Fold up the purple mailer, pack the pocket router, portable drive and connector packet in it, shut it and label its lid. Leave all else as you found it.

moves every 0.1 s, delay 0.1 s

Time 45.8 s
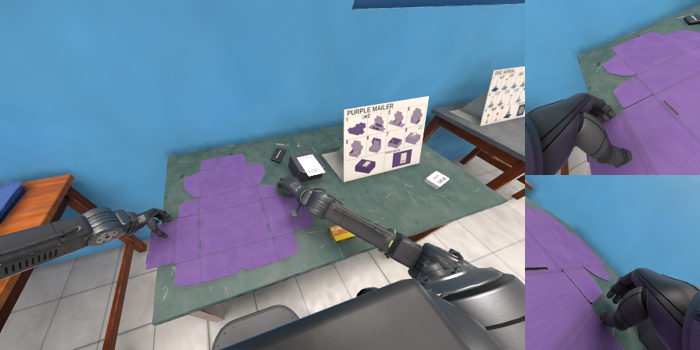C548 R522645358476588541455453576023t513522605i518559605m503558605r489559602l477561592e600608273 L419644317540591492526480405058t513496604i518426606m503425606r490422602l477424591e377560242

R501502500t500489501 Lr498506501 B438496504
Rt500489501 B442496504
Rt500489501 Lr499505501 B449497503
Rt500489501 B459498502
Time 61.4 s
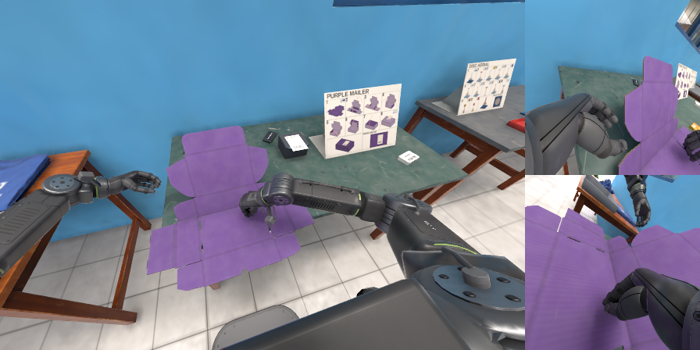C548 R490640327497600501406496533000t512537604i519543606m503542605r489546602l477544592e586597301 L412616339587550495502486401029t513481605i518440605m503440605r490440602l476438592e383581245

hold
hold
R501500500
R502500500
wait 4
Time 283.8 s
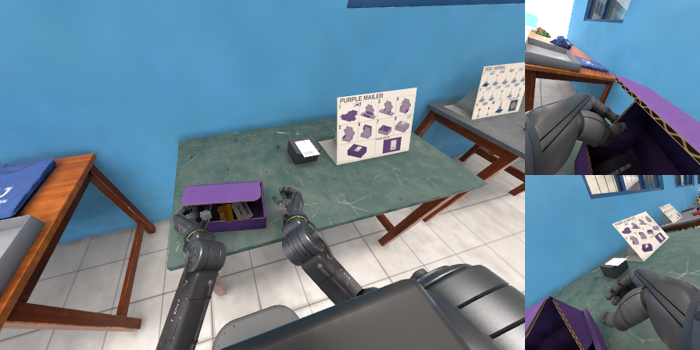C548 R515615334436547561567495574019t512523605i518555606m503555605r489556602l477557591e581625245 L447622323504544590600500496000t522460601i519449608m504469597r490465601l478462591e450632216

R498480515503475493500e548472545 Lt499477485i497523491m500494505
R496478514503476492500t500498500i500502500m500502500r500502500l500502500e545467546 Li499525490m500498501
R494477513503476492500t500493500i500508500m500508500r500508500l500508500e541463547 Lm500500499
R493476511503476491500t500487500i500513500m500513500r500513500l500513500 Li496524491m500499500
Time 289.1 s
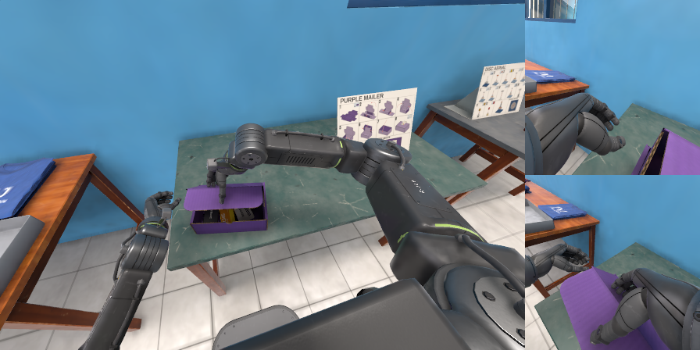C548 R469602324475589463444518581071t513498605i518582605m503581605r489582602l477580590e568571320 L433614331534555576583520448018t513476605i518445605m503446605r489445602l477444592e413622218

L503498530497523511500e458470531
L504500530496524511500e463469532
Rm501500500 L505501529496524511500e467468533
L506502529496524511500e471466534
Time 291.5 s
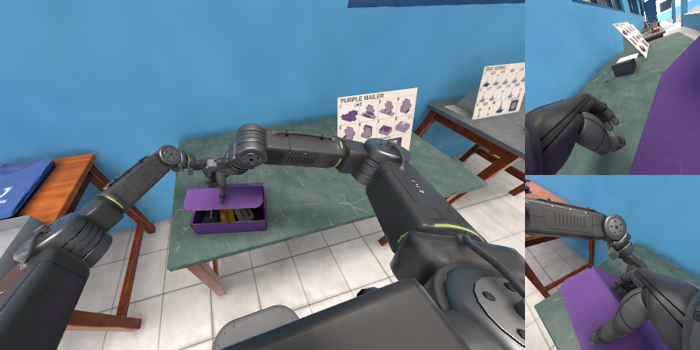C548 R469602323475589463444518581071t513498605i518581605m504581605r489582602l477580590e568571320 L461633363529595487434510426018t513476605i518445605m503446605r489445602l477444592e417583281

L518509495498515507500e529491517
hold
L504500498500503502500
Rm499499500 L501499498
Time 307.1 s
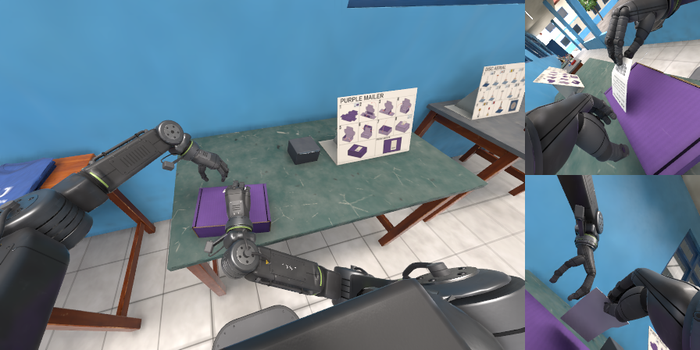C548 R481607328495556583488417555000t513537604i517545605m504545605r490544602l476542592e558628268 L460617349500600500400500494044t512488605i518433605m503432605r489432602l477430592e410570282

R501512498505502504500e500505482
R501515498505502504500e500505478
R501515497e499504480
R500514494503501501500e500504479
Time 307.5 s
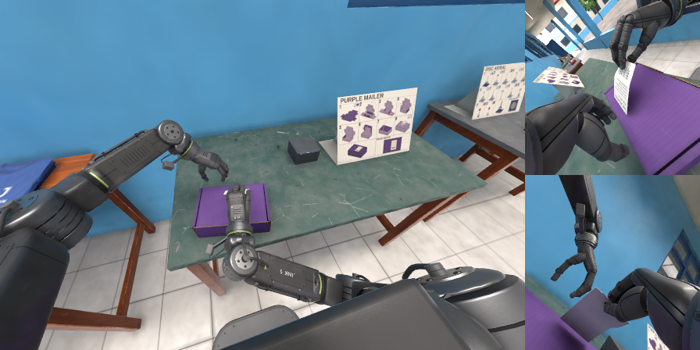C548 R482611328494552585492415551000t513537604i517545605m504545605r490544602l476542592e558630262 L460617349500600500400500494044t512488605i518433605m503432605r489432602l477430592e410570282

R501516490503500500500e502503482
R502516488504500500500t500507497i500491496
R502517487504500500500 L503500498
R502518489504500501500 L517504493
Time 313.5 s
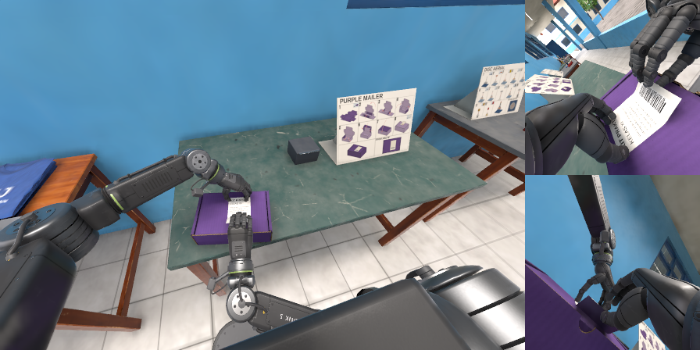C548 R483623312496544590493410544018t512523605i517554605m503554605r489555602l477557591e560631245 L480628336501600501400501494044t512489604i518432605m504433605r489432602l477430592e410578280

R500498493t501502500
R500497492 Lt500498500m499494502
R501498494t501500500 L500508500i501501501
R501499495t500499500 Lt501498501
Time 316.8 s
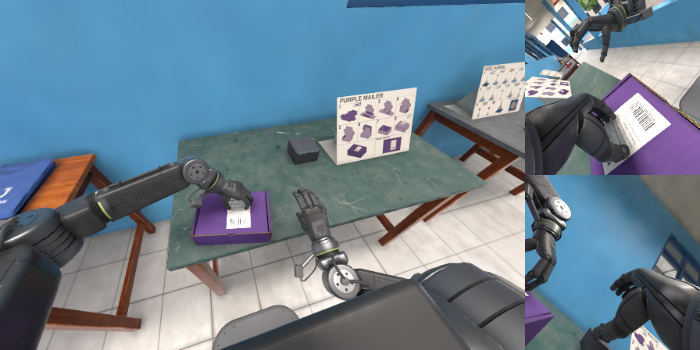C548 R527610318477544587485410542065t512500605i518578605m503578605r489578602l477578591e614599250 L481628326501600501400501493046t513489604i517433605m502427606r489432602l477430592e403577275

L500502478m501504500
L500502478
L500502478m501503500
L500501478e492497494
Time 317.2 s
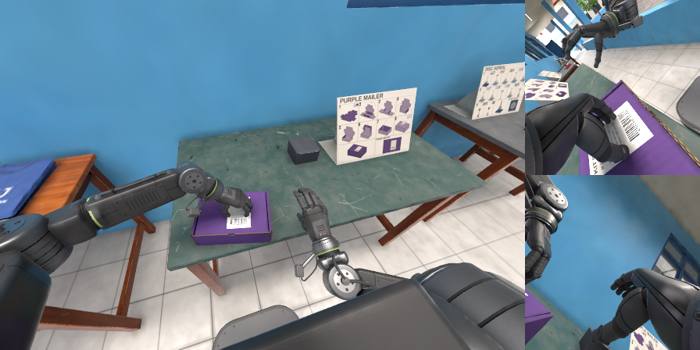C548 R528610318477544587485410542066t512500605i518579605m503578605r489579602l477578590e614599250 L481628318501600501400501493044t512489604i517433605m503432606r489432602l477430592e400577273

L500501479
L500501485
L499501491m501500500
hold
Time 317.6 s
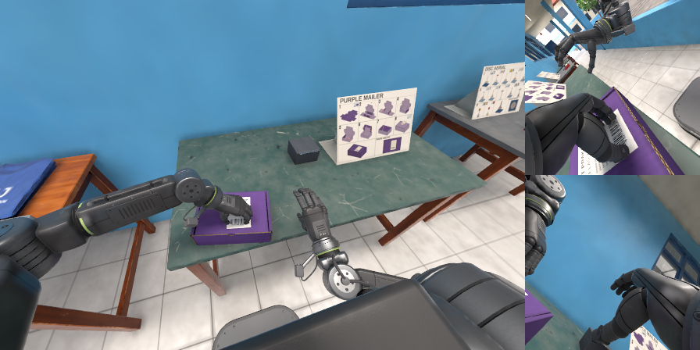C548 R528610318477544587485410542066t512500605i518579605m503578605r489579602l477578590e614599250 L482628313500600501400501493044t512489604i517433605m504433606r489432602l477430592e398576271

hold
Lm500499500
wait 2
Lm500499500
R499499498 Lm500499500
R499499497
hold
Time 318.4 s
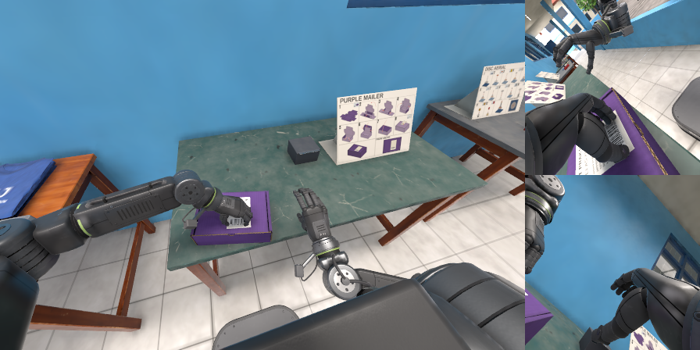C548 R528610317478544587485410542066t512500605i518579605m503578605r489579602l477578590e614599250 L481628313500600500400500494044t512489604i517433605m504433605r489432602l477430592e398576271

R499499498
Lm500499501
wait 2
L500501497
L499501496
L499502495
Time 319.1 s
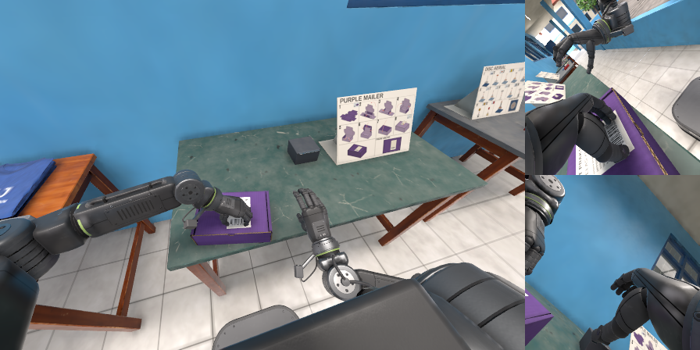C548 R527609317477544587485410542066t512500605i518579605m503578605r489579602l477578590e613599250 L481628313500600500400500494044t512489604i517433605m503433605r489432602l477430592e398576271

L499503495m500498500
L499502501
L499502508
L499502514m500499501
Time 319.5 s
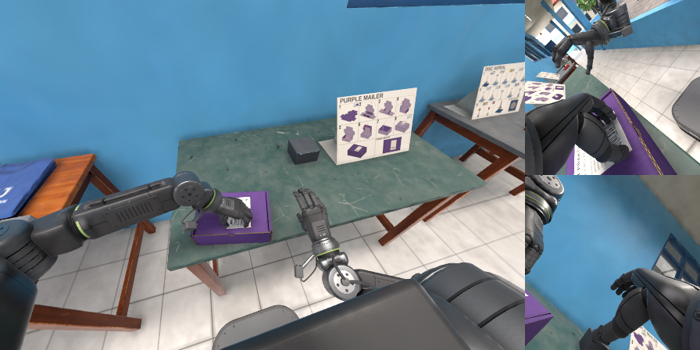C548 R527609317477544587485410542066t512500605i518579605m503578605r489579602l477578590e613599250 L481628312500600500400500494044t513489604i517433605m503432605r489432602l477430592e398576271

L499502518
R500500500 L499501519
L498501519
L498502519i501500500m499498502
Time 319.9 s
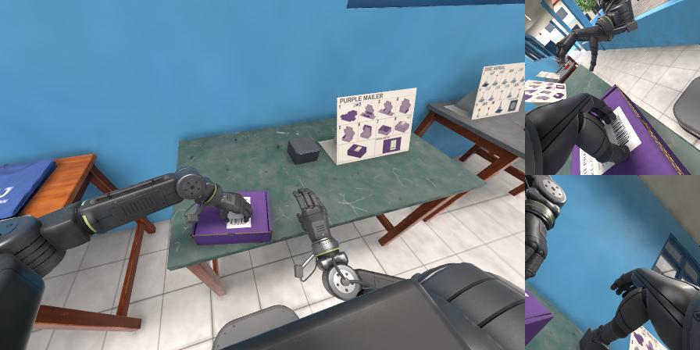C548 R527609318478544587485410542066t512500605i518579605m503578605r489579602l477578590e613600250 L481628318501600500400501494045t513490604i517433605m504432605r489432602l477430592e400577273

L498502518t500499500
L499502513
hold
hold
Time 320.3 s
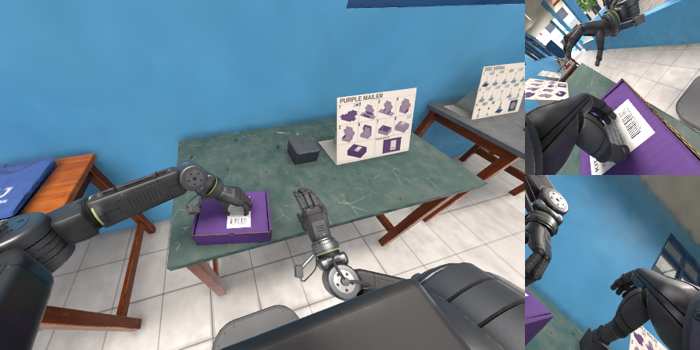C548 R527609318478544587485410542066t512500605i518579605m503578605r489579602l477578590e613599250 L481628323501600500400501494044t513489604i518433605m504433605r489432602l477430592e403577275

Lt499499500
hold
hold
L491483499t499502500i499497500m498494501r500498500l500497500
L481465497m498493501r500497500e485480494
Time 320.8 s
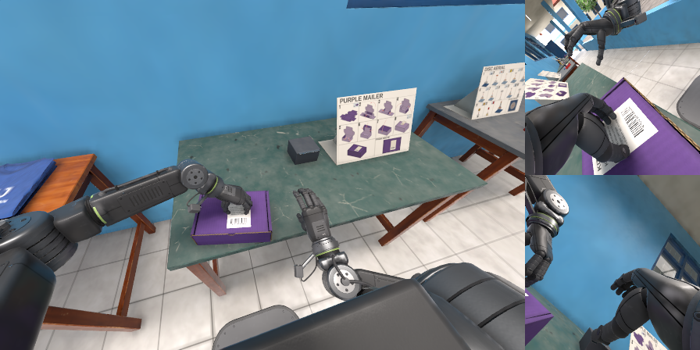C548 R527610318477544587485410542066t512500605i518579605m503578605r489579602l477578590e613599250 L480626323500600500400500494047t512490604i518431605m503430606r489431602l477429592e402577275

L464457494t500508500i500492500m499490500r500492500l500493499e473474484
L448461489t500503500i500498500m501499499r500498500l500499500
L437468487t500507500i500494500m501497499r500494500l500496499
L432472487t500503500i500497500m501500499r500497500
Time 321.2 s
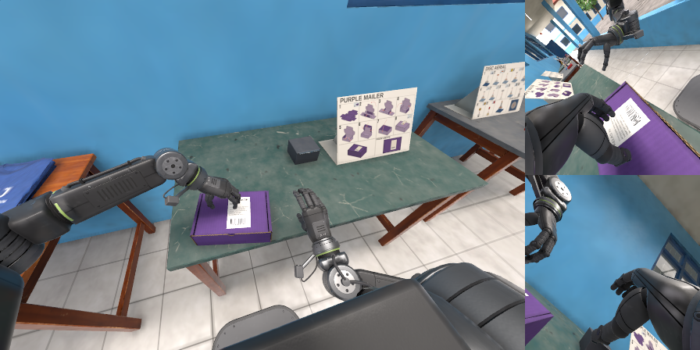C548 R527609317477544587485410542066t512500605i518579605m503578605r489579602l477578590e614599250 L464614321500600501400500493058t512496605i518426605m503425605r489426602l477424591e393569268

L430474487t500508500i500492500m501493500r500491500l499493497
L434475487t500512499i500490500m500489500r500488500l500492496
L452482490t500513499i500488499m500487500r501491500
L473489494r500493500
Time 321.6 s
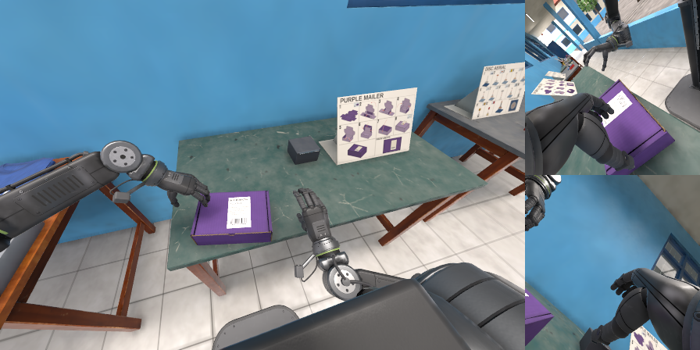C548 R528609317477544587485410542066t512500605i518579605m503578605r489579602l477578590e614599250 L446607317501600501400501493080t512507604i518415605m503415606r489414603l478419589e384566256

Li500496499r500495500l499495497
Ll499495497
Ll499495497
Ll499495497
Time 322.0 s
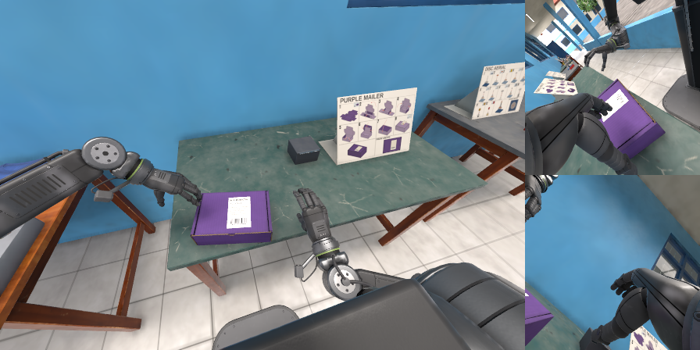C548 R528609317477544587485410542066t512500605i518579605m503578605r489579602l477578590e614599250 L444606317500600500400500494081t512510603i518411604m503410605r489409603l477416588e383565254

hold
hold
hold
hold
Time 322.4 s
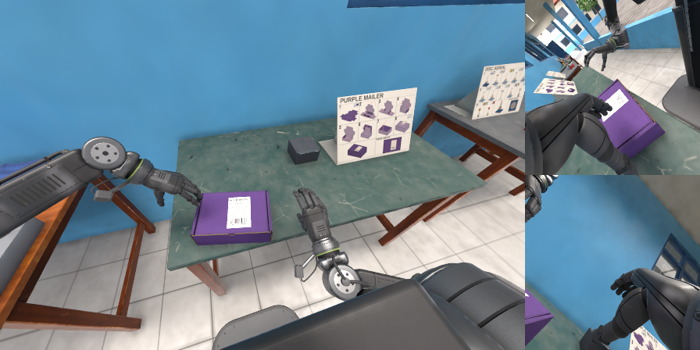C548 R528609317478544587485410542066t512500605i518579605m503578605r489579602l477578590e614599250 L444606317500600500400500494081t512510603i518411604m503410605r489409603l477415587e383565255

hold
hold
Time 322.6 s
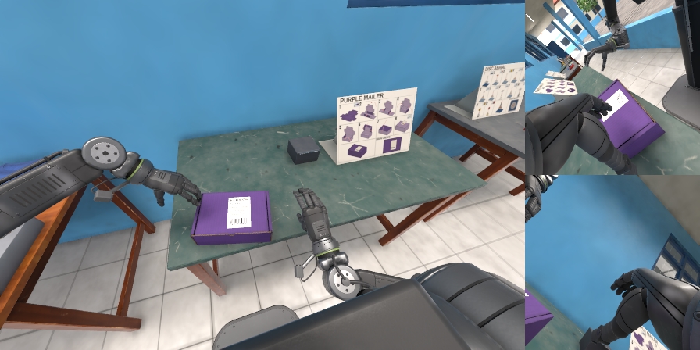C548 R528609317478544587485410542066t512500605i518579605m503578605r489579602l477578590e614599250 L444606317500600500400500494081t512510603i518411604m503410605r489409603l477415587e383565255

hold
hold
hold
hold
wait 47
done
